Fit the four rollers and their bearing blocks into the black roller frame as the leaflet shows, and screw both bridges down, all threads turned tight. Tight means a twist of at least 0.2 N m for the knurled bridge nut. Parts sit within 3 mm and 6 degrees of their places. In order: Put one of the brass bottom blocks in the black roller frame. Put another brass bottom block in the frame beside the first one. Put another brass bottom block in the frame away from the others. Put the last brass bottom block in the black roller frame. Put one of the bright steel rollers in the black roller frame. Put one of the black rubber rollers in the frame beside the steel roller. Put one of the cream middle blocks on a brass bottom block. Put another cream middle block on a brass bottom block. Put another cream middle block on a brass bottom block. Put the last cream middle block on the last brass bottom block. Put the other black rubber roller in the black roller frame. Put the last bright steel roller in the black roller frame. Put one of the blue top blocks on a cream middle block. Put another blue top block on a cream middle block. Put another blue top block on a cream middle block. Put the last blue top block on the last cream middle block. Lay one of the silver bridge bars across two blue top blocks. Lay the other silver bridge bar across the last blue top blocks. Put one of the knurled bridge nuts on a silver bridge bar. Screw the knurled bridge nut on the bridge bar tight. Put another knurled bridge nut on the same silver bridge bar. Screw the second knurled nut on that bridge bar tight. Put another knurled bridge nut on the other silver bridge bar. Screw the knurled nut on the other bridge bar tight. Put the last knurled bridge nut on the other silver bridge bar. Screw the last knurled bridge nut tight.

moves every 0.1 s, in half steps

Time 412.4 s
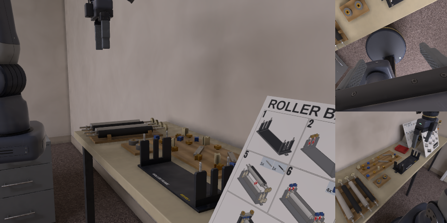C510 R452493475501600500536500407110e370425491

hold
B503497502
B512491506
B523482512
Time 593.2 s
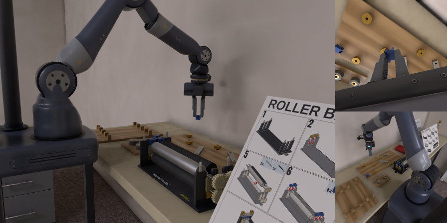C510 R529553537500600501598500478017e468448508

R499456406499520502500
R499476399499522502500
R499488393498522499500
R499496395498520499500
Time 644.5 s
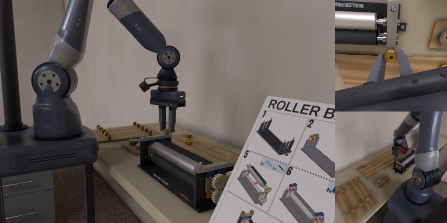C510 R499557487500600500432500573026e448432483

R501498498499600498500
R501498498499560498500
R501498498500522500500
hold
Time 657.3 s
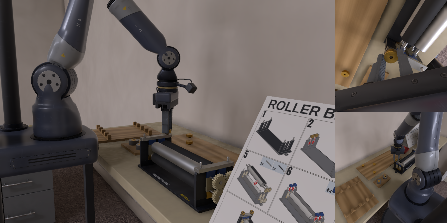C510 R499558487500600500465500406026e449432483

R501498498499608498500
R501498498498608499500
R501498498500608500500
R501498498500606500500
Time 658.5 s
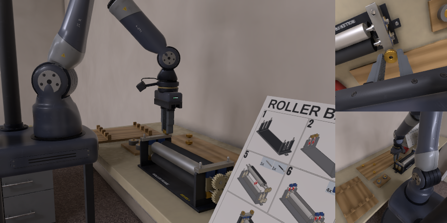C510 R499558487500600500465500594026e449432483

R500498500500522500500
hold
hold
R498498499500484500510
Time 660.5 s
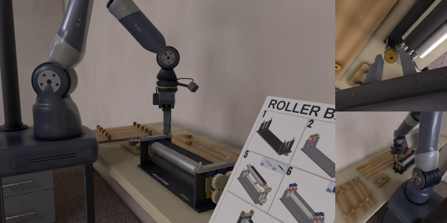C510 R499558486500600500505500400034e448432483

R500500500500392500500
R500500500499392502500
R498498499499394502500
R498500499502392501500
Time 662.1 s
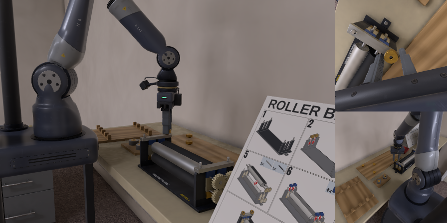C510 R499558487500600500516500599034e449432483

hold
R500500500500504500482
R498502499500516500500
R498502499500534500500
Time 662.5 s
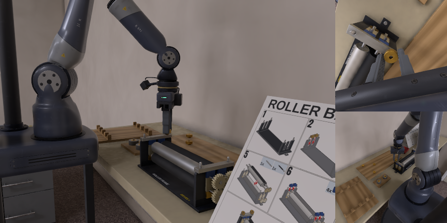C510 R499558486500600500521500598027e449432483

R500500500500566500500
R500500500500594500500
R500500500500604500500
R500500500498608499500
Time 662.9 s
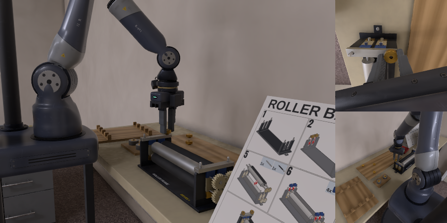C510 R499558486500600500575500566026e449432483

R500500500498606499500
R500500500500606500500
R500500500500608500500
R500500500498606499500
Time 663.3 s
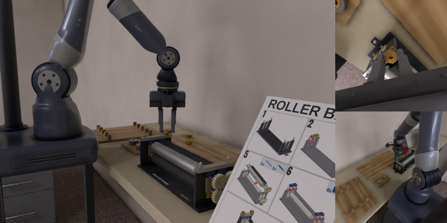C510 R499558486500600500600500491026e449432483

R500500500498606499500
R500500500501606498500
R500500500501606498500
R502500501500610500500
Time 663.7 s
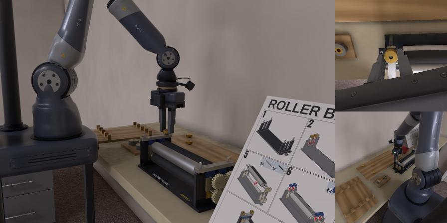C510 R499558486500600500562500422026e449432483

R502500501498608499500
R502500501498608499500
R502500501501606498500
R501500498501606498500
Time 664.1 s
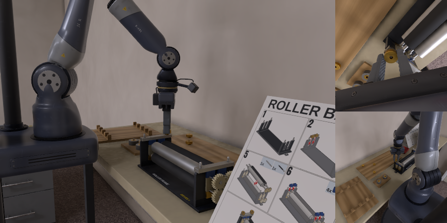C510 R499558487500600500485500401026e449432483

R501500498499606498500
R501500498498608499500
R501500498500608500500
R501498498500606500500
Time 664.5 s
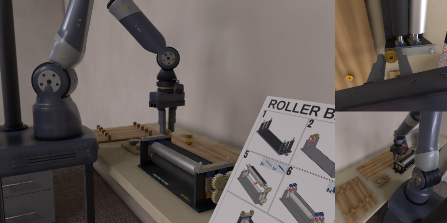C510 R499558487500600500418500443026e449432483

R501498498498606499500
R501498498498608499500
R501498498498606499500
R501498498498608499500
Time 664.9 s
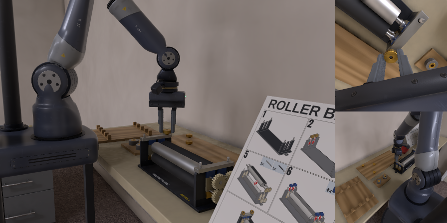C510 R499558487500600500402500520026e449432483

R501498498498608499500
R501498498500606500500
R501498498500610500500
R501498498498600499500
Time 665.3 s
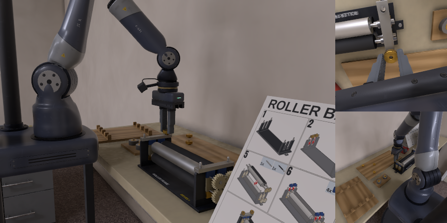C510 R499558487500600500439500579026e449432483

R501498498498562499500
R500498500498522499500
hold
hold
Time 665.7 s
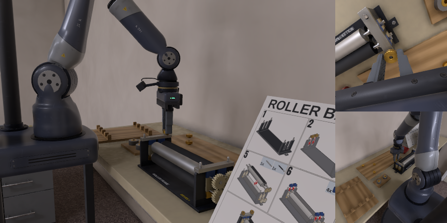C510 R499558487500600500473500596026e449432483

R501498498501484498510
R501498498501464498508
R498500499500436500500
R498500499500410500500
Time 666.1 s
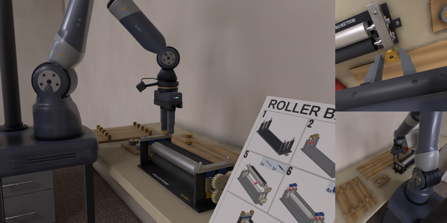C510 R500558486500600500455500589034e449432483

R498500499500400500500
R498500499500396500500
R500500500500396500500
R500498500502396501500
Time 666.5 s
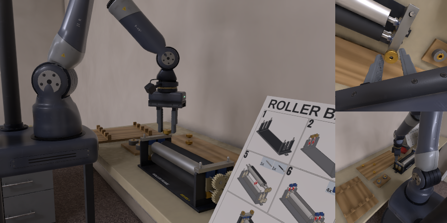C510 R499558486500600500406501534034e449432483

R500498500501396502500
R500500500500398500500
R498500499500398500500
R498500499500396500500
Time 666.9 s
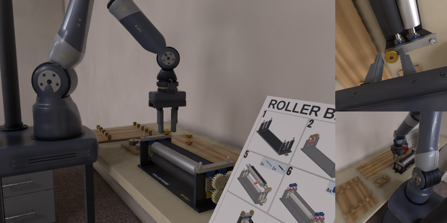C510 R499558487500600500410500457034e449432483

R500500500500396500500
R500500500500398500500
R501498498502396501500
R499498498501396502500
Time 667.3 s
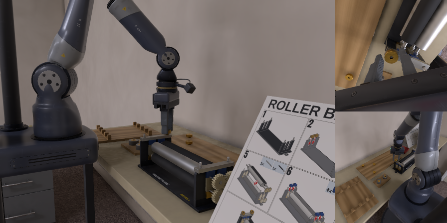C510 R499558487500600500477500403034e449432483

R498500499500398500500
R500500500500398500500
R500498500500396500500
R500500500500398500500
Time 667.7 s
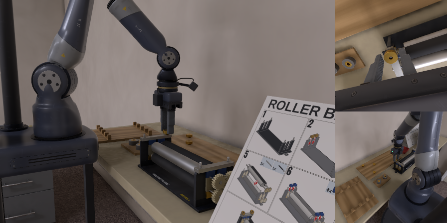C510 R499558486500600500553500415034e449432483

R498500499500398500500
R498500499500396500500
R500498500500396500500
R500498500500396500500
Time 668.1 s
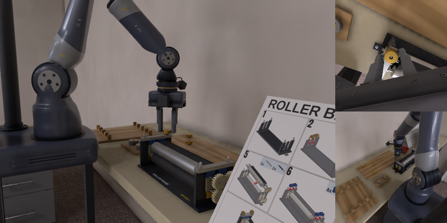C510 R499558487500600500597500478034e449432483

R500500500502398501500
R499500498502396501500
R499500498500396500500
R498500499500398500500
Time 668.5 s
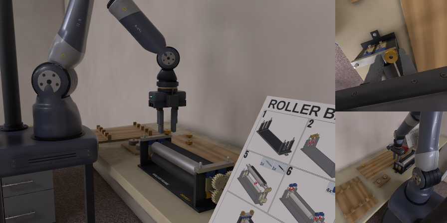C510 R499558486500600500585500553034e449432483

R500500500500398500500
R500498500500404500500
R500498500500442500500
R500500500500478500500
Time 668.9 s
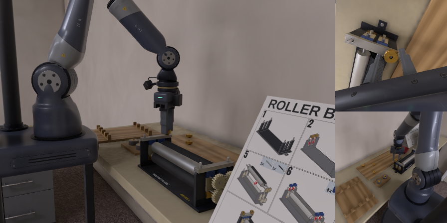C510 R499558486500600500536500593034e449432483

hold
hold
R498500499500516500466
R498500499500536500500
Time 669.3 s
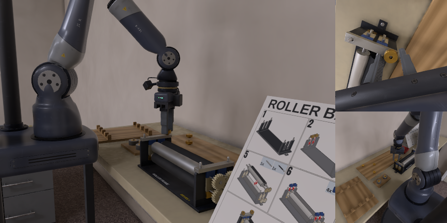C510 R499558487500600500539500592031e449432483

R500500500500560500500
R500498500500580500500
R500498500500592500500
R500498500500592500500
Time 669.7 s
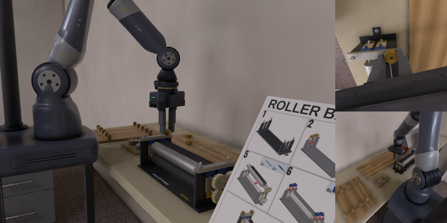C510 R499558486500600500582500558025e449432483

R500498500498594499500
R500498500498592499500
R500498500500592500500
R500498500500592500500
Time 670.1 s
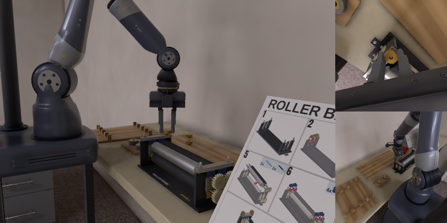C510 R499558486500600500600500490025e449432483

R500498500500592500500
R500498500498592499500
R500498500498592499500
R500498500501592498500
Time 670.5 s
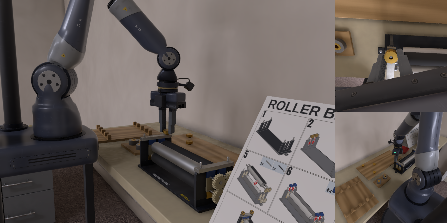C510 R499558486499600500569500428025e449432483

R500498500501582498500
R500498500500574500500
R500498500498570499500
R500498500498570499500
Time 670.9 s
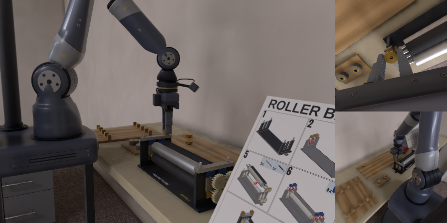C510 R499558487500600500518500402025e449432483

R500498500500568500500
R500498500500568500500
R500498500500570500500
R500498500500568500500
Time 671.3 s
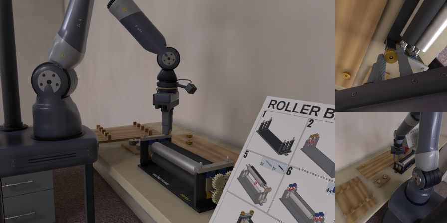C510 R499558487500600500466500406025e449432483

R501498498498568499500
R501498498498570499500
R500498500498568499500
R500498500498568499500
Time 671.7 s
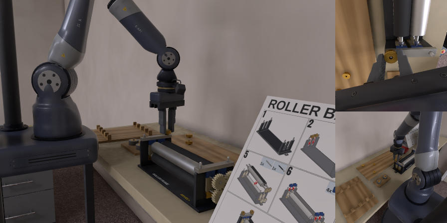C510 R499558487500600500424500435025e449432483

R500498500500568500500
R500498500500566500500
R501498498500550500500
R501498498501534498500
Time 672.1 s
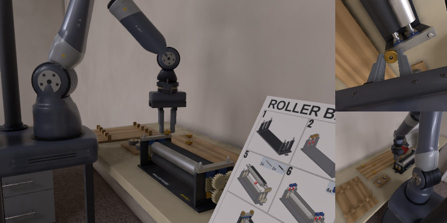C510 R499558487500600500403500475025e449432483

R500498500501524498500
R500500500500494500500
hold
hold
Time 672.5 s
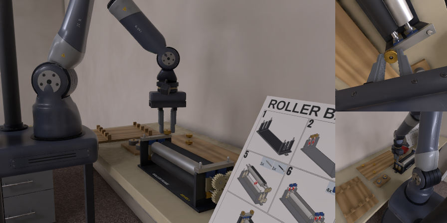C510 R499558487500600500402500478026e449432483

hold
hold
R500500500500516500500
R500500500500534500500
R500500500500542500500
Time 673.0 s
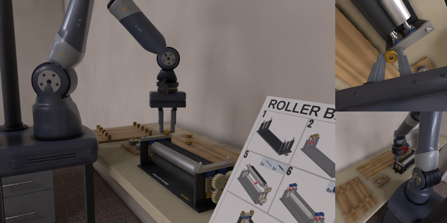C510 R499558487500600500401500490026e449432483

R501500498500542500500
R501500498500542500500
R500500500500540500500
R500500500500524500500
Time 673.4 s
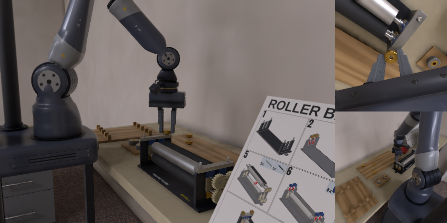C510 R499558487500600501402500520026e449432483

hold
R501500498500502500500
hold
R501500498500504500500
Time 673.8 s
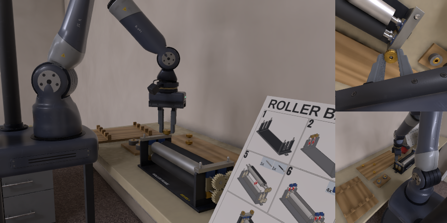C510 R499558487500600501403499523026e449432483

R500500500498518499500
R500500500498532499500
R500500500500540500500
R499500498500538500500
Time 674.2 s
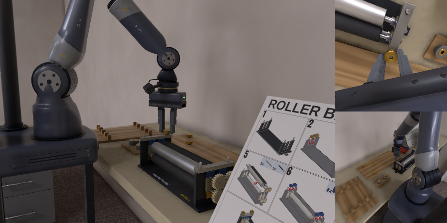C510 R499558487500600500411500546026e449432483

R499498498500522500500
hold
R500498500500502500500
hold
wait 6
